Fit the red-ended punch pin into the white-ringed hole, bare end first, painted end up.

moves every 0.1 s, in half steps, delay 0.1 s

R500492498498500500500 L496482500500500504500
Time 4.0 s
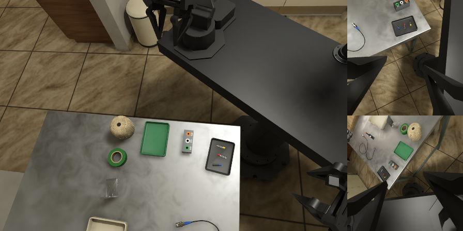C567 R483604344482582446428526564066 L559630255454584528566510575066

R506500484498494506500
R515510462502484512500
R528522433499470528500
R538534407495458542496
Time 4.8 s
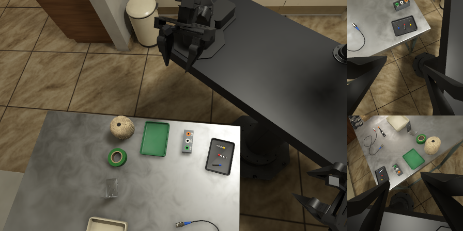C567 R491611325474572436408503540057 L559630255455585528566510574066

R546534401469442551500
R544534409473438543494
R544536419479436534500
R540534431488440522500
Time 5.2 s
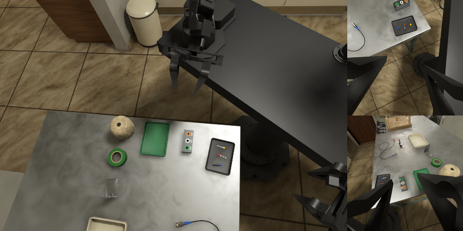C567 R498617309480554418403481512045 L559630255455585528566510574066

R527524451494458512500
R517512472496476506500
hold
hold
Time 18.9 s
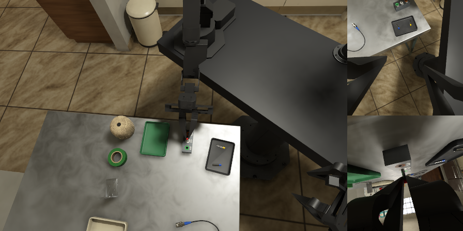C567 R496657291493545411600505494005 L559630255455585528566511574066

R500504490
R500504490
R500502490
R500500490
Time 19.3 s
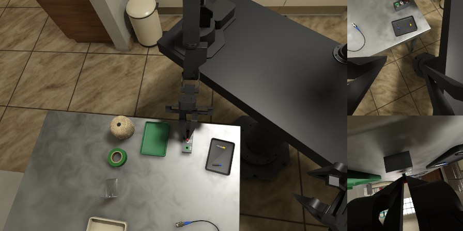C567 R496659291493545411600505495005 L559630255455585528566511574066

hold
hold
hold
R500494492496500500510
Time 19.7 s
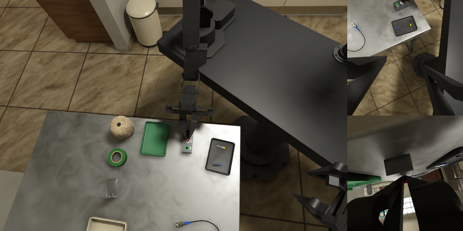C567 R496660291493544410600505494005 L559630255455585528566511574066

hold
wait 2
R502490494
R502474496
R504452502494500502515
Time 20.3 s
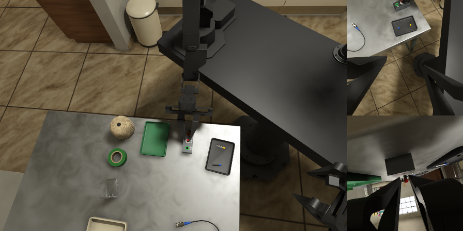C567 R496660291493543410600505494015 L559630255455585528566511574066

R504422512490500502500
R505398526484500502540
R505388538484500500500
R505388548484500500500
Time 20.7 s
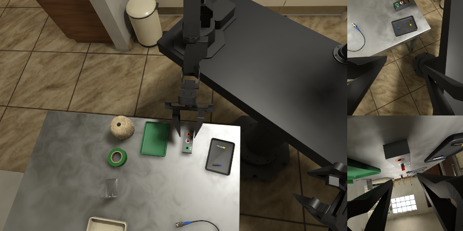C567 R496652292492541409600505494060 L559630255455585528566511574066

R505402546486500500500
R501424540488500502500
R499452526
R500472514494500500500
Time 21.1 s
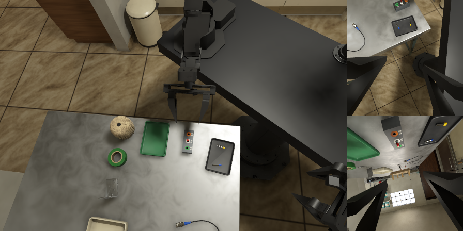C567 R498637299492535407600505494066 L559630255455585528566511574066

hold
hold
R498486500
hold
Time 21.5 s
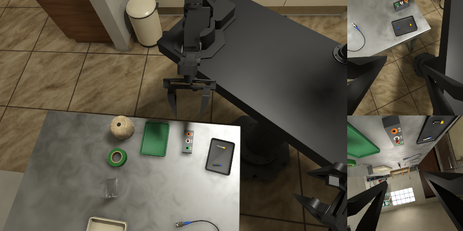C567 R498636301492534406600505494066 L559630255455585528566511574066

hold
hold
hold
hold
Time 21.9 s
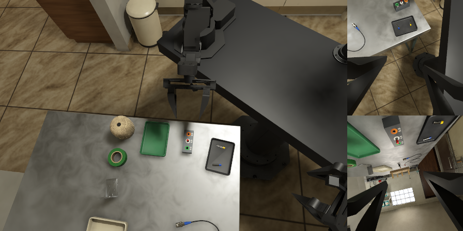C567 R498636301493534406600505494066 L559630255455585528566511574066

hold
hold
hold
hold
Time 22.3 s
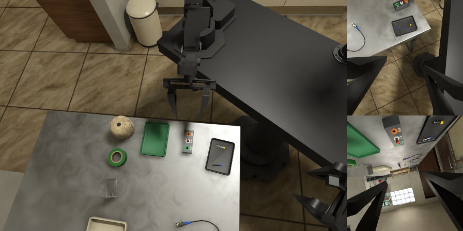C567 R498636301493534406600505494066 L559630255455585528566511574066

done
